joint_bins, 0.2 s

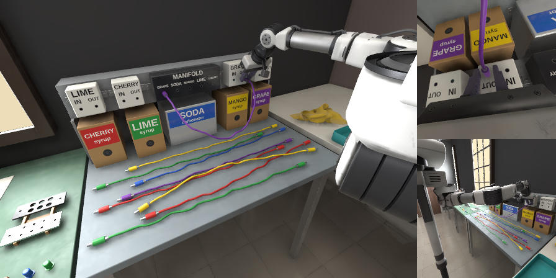R joints 69 97 -85 84 84 -57 20, 897 -258 262, 64 -1 -77, 1 100 0, 28. Torso joints 651. Base. Camera 184 253 499, 77 -34 -54, -43 -90 -5

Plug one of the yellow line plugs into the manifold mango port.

134 134 130 136 133 126 131 66 128 128 128 128
